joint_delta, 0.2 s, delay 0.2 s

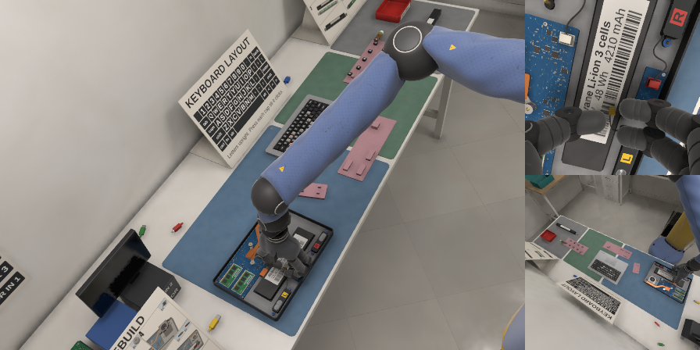R joints 88 -14 -123 75 -58 5 -31, 678 294 39, 1 0 -100, -85 -53 -1, 11, tips 0 -18 159, 15 16 160, -15 16 160. Torso joints 834. Base. Camera 89 583 1239, 58 -28 -77, -58 -80 -14

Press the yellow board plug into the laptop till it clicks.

R493503500499499495513501i500501500m500500500 B500500500
